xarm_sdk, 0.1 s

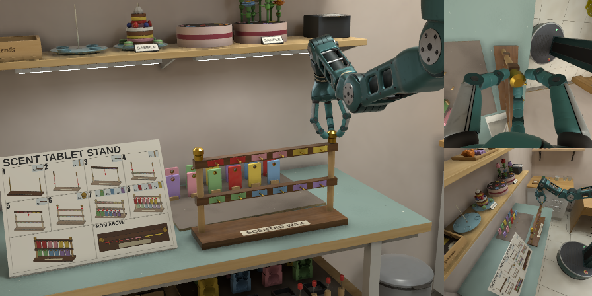R 640 -87 259, -28 -1 -96, -85 47 24, 29, tips 0 -26 152, 19 11 153, -18 10 152. Base. Camera -701 700 667, 91 -31 -28, -33 -94 -3
arm.set_servo_cartesian([640.5, -86.7, 258.5, 166.0, -7.9, -117.2])
arm.set_gripper_position(168)
arm.move_thumb(0.0, -25.7, 151.9)
arm.move_index(19.4, 11.2, 152.5)
arm.move_middle(-17.9, 10.3, 152.4)
base.move(0.0, 0.0, 0.0)

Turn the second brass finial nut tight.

arm.set_servo_cartesian([640.8, -88.4, 258.4, 166.0, -7.9, -139.7])
arm.set_gripper_position(65)
arm.move_thumb(0.0, -18.7, 149.9)
arm.move_index(9.4, 5.2, 148.5)
arm.move_middle(-9.9, 5.3, 148.4)
